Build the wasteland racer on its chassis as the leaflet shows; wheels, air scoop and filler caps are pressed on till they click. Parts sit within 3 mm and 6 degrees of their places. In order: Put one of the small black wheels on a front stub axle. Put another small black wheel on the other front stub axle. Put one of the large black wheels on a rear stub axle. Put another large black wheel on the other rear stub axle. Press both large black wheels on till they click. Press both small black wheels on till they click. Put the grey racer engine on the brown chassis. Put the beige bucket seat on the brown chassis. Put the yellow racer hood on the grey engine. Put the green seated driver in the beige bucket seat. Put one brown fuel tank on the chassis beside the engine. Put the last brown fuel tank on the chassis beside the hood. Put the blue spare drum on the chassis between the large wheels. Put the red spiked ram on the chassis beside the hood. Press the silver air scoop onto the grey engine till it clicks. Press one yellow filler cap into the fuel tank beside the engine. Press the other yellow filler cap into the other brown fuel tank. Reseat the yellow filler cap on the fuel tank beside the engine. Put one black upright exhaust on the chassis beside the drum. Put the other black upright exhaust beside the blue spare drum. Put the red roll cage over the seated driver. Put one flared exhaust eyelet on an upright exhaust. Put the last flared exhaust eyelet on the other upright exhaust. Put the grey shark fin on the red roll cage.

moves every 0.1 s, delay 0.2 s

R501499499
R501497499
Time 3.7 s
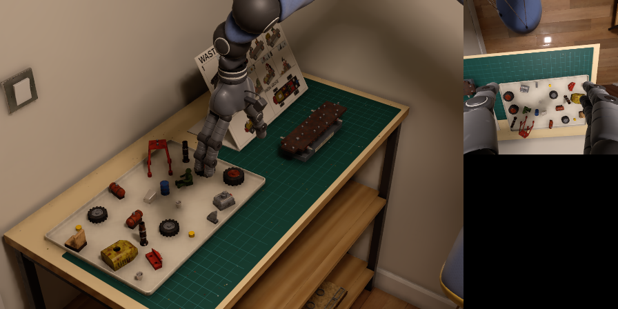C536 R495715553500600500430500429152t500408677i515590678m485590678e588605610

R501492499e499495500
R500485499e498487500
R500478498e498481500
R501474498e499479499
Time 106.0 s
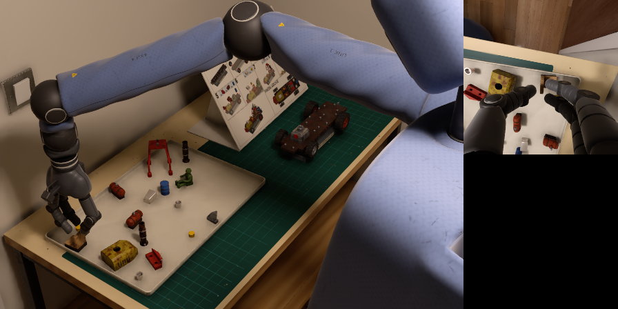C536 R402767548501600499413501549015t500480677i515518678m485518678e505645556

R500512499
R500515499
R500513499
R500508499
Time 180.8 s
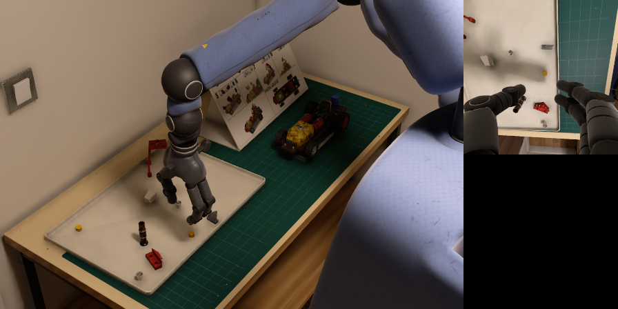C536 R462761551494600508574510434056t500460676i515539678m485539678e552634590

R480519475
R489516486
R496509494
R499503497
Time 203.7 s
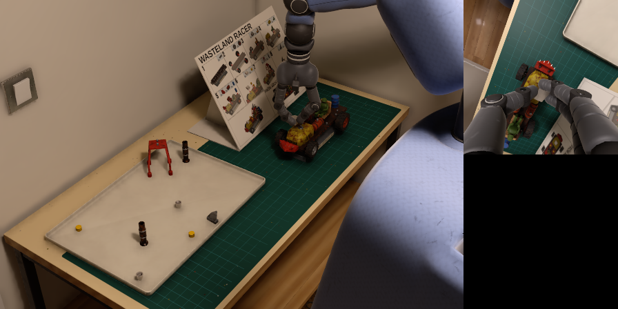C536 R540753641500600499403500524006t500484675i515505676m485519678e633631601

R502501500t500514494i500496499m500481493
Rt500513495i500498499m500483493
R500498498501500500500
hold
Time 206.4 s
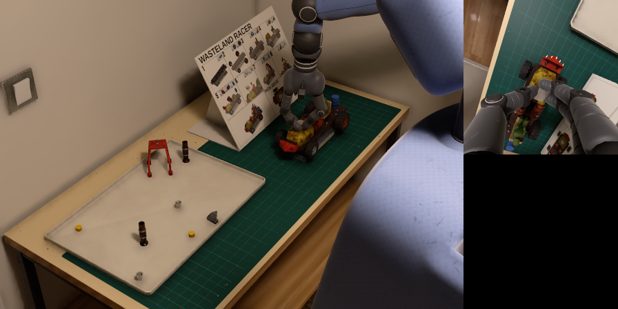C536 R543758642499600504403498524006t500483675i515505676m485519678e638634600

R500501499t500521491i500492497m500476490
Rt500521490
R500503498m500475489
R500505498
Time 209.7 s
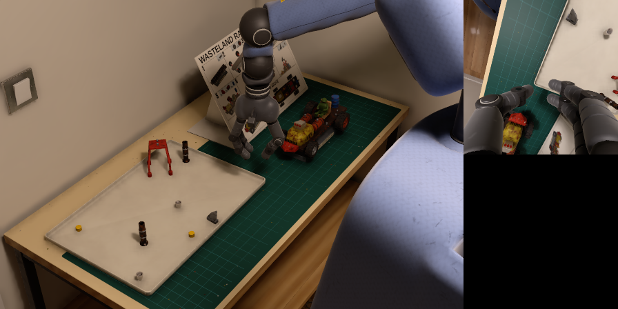C536 R509756603500600502404500528026t500475677i515524678m485524678e611632603

R463509456499501501500e461510497
R463511456499501500500
R464512457499502500500
R464513458
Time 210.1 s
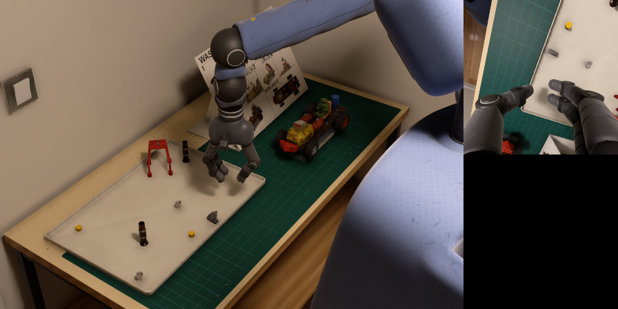C536 R492761585500600501405500530026t500475677i515524678m485524678e593634602

R464516459499501501500e457514490
R467518461499501500500
R472520466
R481519477
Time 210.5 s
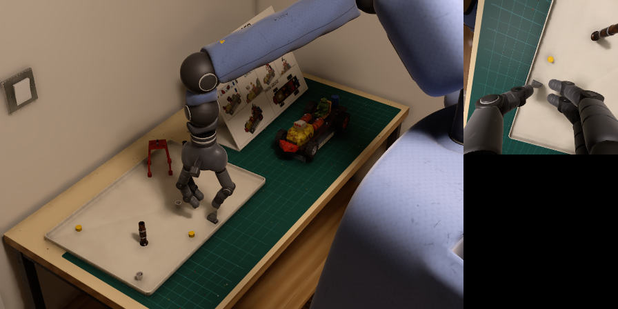C536 R477768568501600500405501532026t500475677i515524678m485524678e574640598

R491517487500500501500
R497509495
R499503498
R500500498
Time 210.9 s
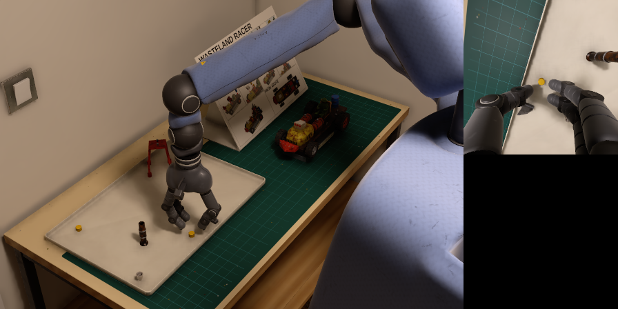C536 R470776560501600500406501533026t500475677i515524678m485524678e562647595

hold
hold
hold
hold
hold
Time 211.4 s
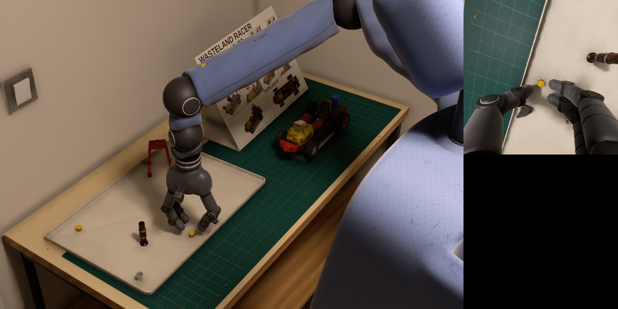C536 R470777560501600500406501533026t500475677i515524678m485524678e562648595

hold
R501499499
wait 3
R500503498t500501500m500499500
R501507498t500508498i500495499m500494499
R501506499t500503500i500497500m500497500
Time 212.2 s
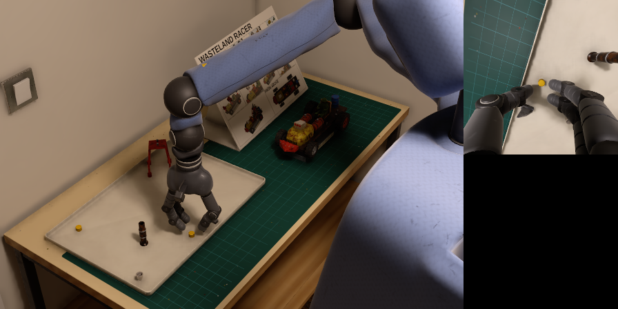C536 R470777560501600500406501533026t500475677i515524678m485524678e562648595

R500503499t500506498i500495499m500495499
R499504499t500514494i500489496m500489496
R500506499t500502500i500499500m500498500
R500504499t500505499i500496499m500495499
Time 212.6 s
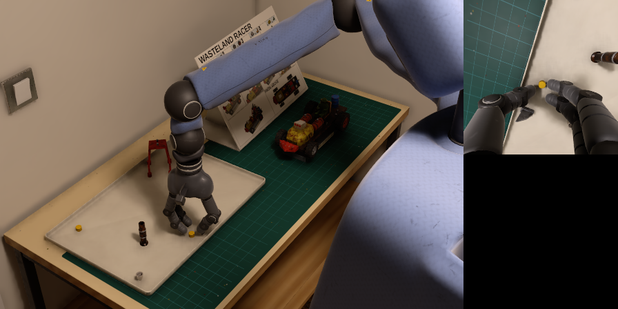C536 R470780560501600499406501533016t500480675i515520677m485519677e562650595

Rt500491505i500505503m500506503
Rt500492503i500504502
Rt500491503
Rt500502501i500497501m500497501
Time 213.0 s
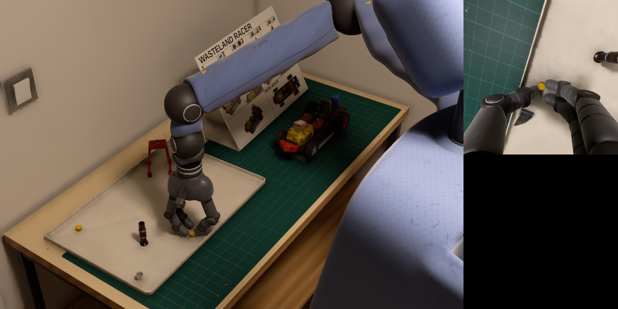C536 R470781560501600500406501533008t500485675i515516677m485515677e562651595

R500501498m500495500
Rt500506500i500495500
R500502499t500506500i500494500m500494500
Rt500506500i500494500m500495500
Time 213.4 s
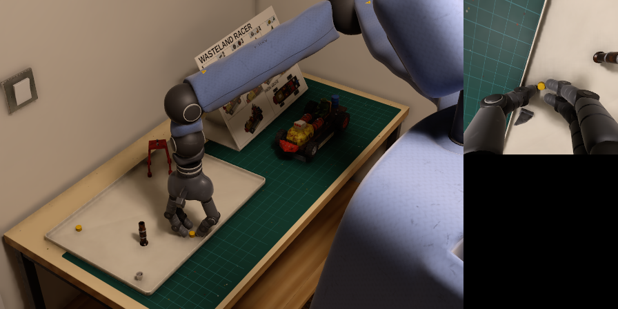C536 R470781560501600500406501533011t500482677i515516678m485515678e562651595

Rt500501500i500499500m500495500
Rt500503498i500497498m500499499
Rt500505498i500496498m500499499
Rt500505498
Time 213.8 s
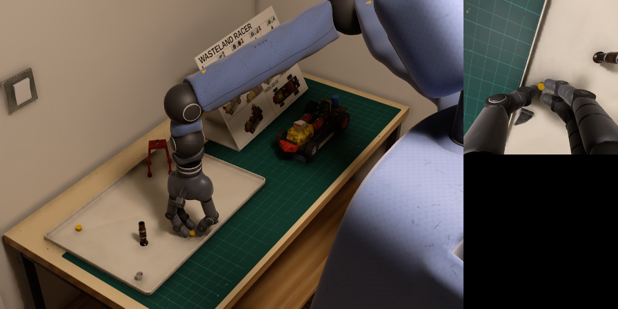C536 R470781560501600499406501533005t500485678i515514679m485509678e562651595

hold
hold
hold
R500500499e500499501
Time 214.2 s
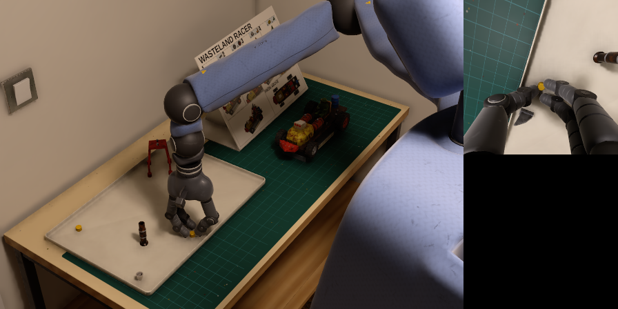C536 R470781560501600499406501533004t500485677i515514678m485509677e562651595

R501493500e502495501
R503485502e507491503
R509475510e515485505
R516468520e525480508
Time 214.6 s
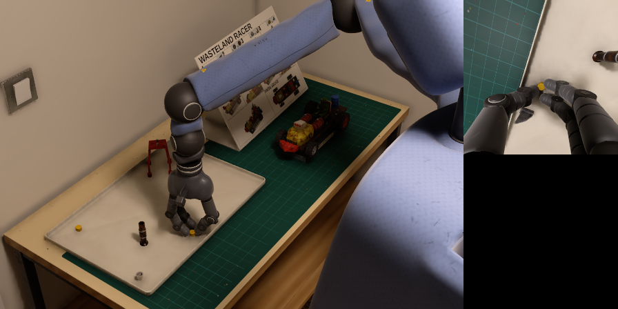C536 R470780560501600499406501533004t500486677i515515679m485509677e562650595

R524468530500501500500e534481510
R530471537e542481511
R532475541
R533477542
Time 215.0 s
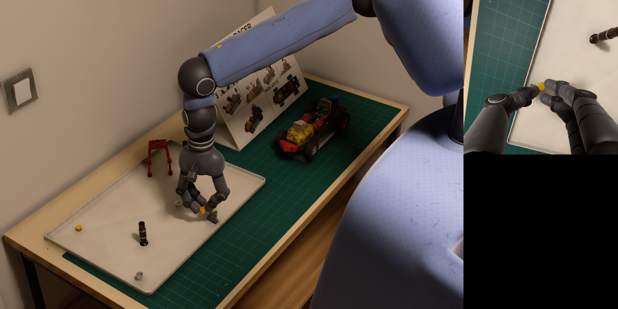C536 R480766573500600500406500534004t500486677i515515679m485509677e577639599

R533479543e542490507
R534481544500501499500e540489505
R534484544e537489503
R534484544
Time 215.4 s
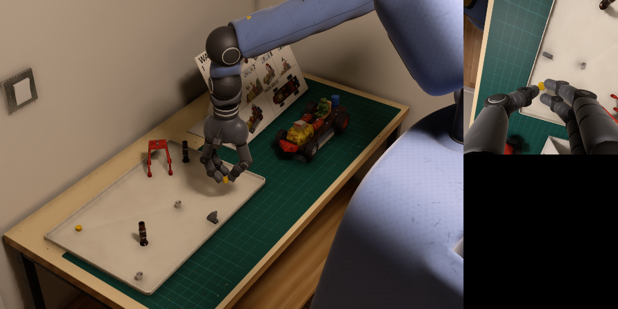C536 R493759589500600499406500534004t500486677i515515679m485509677e591635602

R534486544
R534487545
R535489545e531497500
R535489545501501499500e528495499
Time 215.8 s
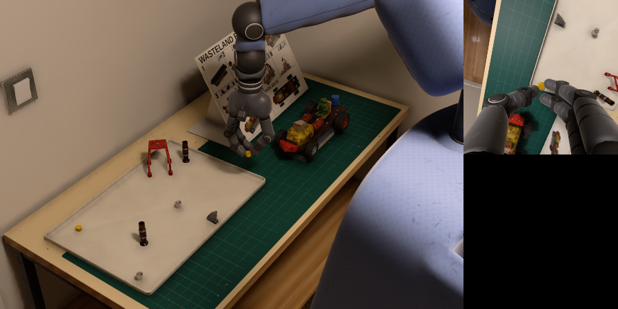C536 R510752611500600499406500534004t500486677i515515679m485509677e612631602

R535490545e527495498
R535492544t500503499i500494498e524498498
R535493545e520502499
R535495546501501500500e518503499
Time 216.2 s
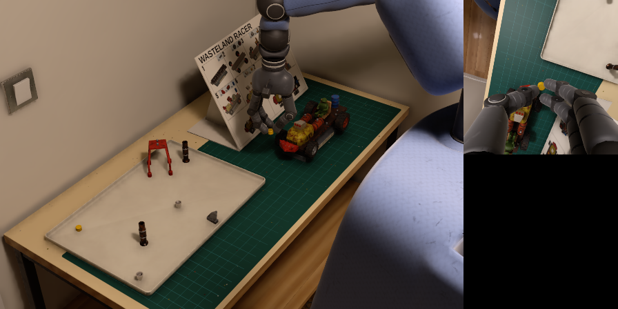C536 R523749628500600499406501535004t500486677i515515679m485509677e621629602

R535499546e514504499
R535502544e511504499
R531507540
R527513534
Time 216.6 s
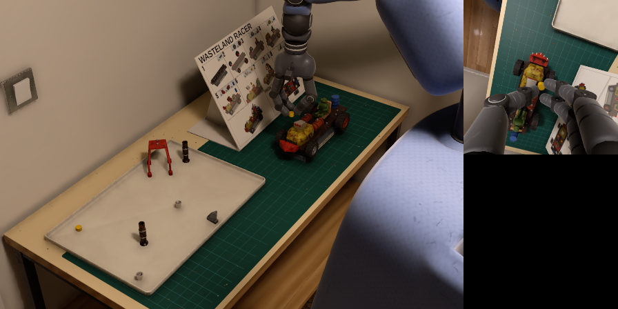C536 R539749648500600499407500536004t500486677i515515679m485509677e630629601

R518516522
R508515510
R502510501
R500503498
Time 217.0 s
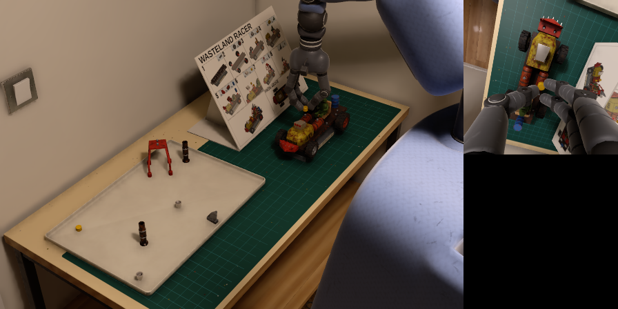C536 R549755661500600499407500536004t500486677i515515679m485509677e633633601

hold
hold
hold
hold
